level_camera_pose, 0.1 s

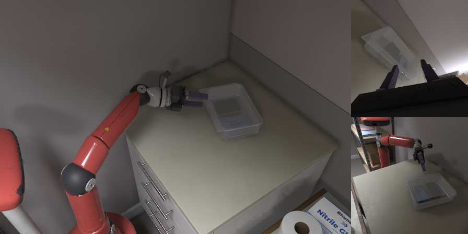R 71 819 861, 97 24 9, 25 -90 -36, 58. Camera 1830, -2 72 69, 100 3 0
R518705465597524509525410464058

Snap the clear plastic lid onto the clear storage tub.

R522704466593537504533424444090
